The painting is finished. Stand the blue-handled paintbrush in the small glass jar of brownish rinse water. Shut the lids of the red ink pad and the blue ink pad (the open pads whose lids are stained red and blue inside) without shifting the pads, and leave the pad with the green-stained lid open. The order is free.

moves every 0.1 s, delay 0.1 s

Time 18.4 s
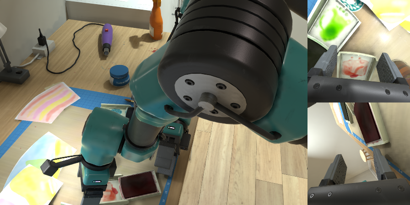C541 R506657367475541412511591539056 L460661356470595492475500597081

R502507500 L501501497500497499500
R500505500 L500502498500499498500
L500502499501500497514
R500500500 L500502500501500498506
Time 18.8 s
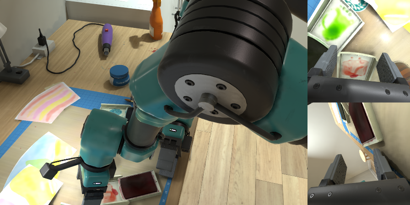C541 R507659367475541412511591539056 L460662355472596492472500596081

hold
hold
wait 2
L497502499501500496500
L494504498502500493500
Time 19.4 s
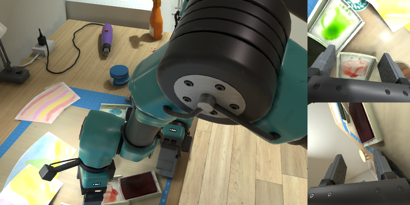C541 R507659367475541412511591539056 L460662355473596493472500596087

L495504499502500493500
L497502499501500495500
L499501500
hold
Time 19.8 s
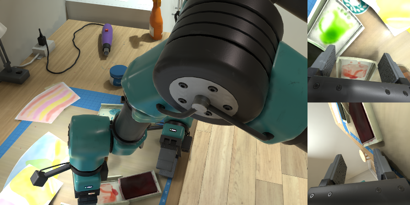C541 R507659367475541412511591539056 L458664354483598495472500596087

hold
L500500500500500500497
L500500500500500500496
hold
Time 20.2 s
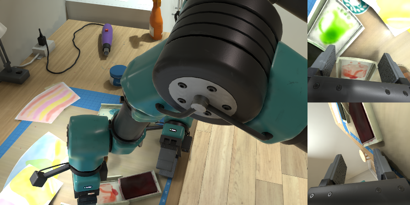C541 R507659367475541412511591539056 L458664354483598495472500596085

L500500500500500500497
hold
hold
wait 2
L500499500499500502500
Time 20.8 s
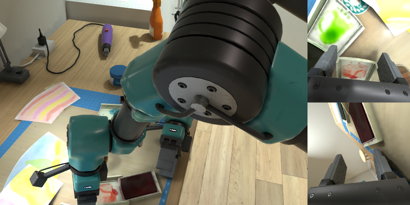C541 R507659367475541412511591539056 L458664354483598495472500596080

L500497500499501504500
L502496502499502504500
L504496505499502504500
L504494506499502504500
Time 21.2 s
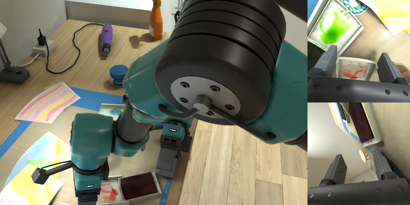C541 R507659367475541412511591539056 L458663355479598494474500596080

L505492504499502503500
L506489503500501503500
L508485503500500503500
L511484503500500499500
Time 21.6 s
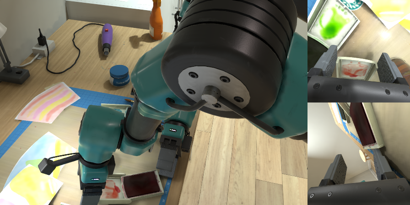C541 R507659367475541412511591539056 L461659357473596493476500597081

L513484503501500495500
L516485503502500493500
L518487504502500491500
L520490505502500490500
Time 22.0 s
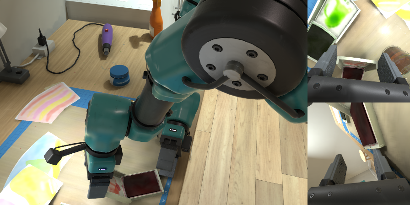C541 R507659367475541412511591539056 L466652358478597495476500597081

L523492506502500490496
L524495506502500490509
L524497506502501490500
L522500505502500492500
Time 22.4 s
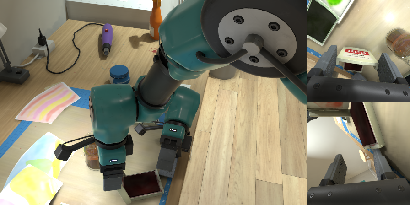C541 R507659367475541412511591539056 L476648360492600498476500597081

L521502505501500495500
L520504505
R500499502 L519506504
R499496512 L516506504
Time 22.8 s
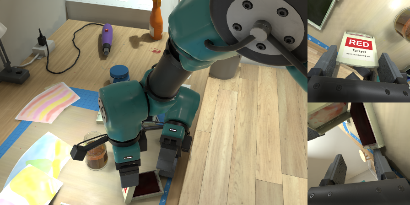C541 R507659367475541412511591539056 L485649363500600500476500597081

R499492524502500500497 L514506503
R502492536508501498496 L513507503
R506494542515502496500 L513508503
R509497542520502494497 L513509503
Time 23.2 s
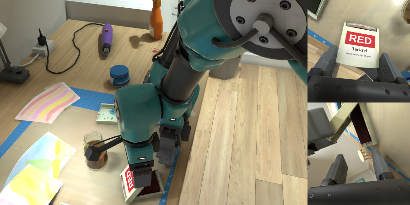C541 R507656376475545414513589543052 L492652364500600500476500597081

R511499539522502493500 L513511503
R512500538524503493497 L513514503
R512501537524503493500 L512515503
R510500534522502494497 L509514502
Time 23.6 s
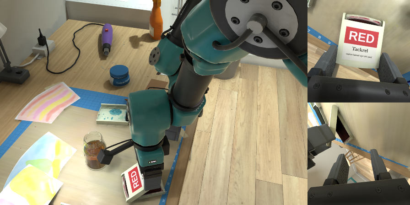C541 R511656394477571434522570568046 L497657366500600500476500597081

R508500530519502495500 L507513501
R508499526517502495497 L505512501
R508499523515502496500 L504512501
R506500519513502497497 L504512500
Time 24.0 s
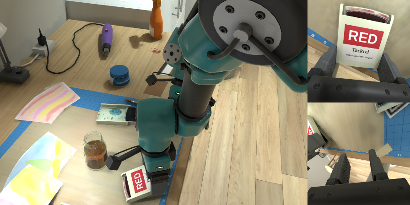C541 R515656408482589458529546584040 L501662367500600500476500597081

R505500516511501497500 L503510500
R504499514510501497497 L501507500
R504499513509501498500 L500505500
R504500513509501498500 L500505500
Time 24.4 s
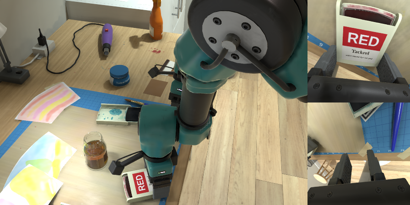C541 R517655416485595474532530590034 L502667367500600500476500597081

R504499513508501498500 L500505500
R505499514509501498500 L500504500
R505499517510502498500
R505499519511502497500
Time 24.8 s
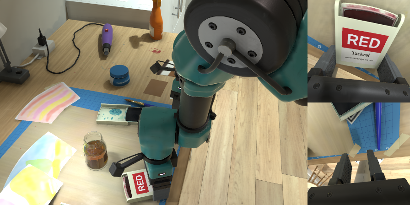C541 R519655422488598487534517592034 L502668367500600500476500597081

R505498519511501497500
R505498515509501498500
R502499507
hold
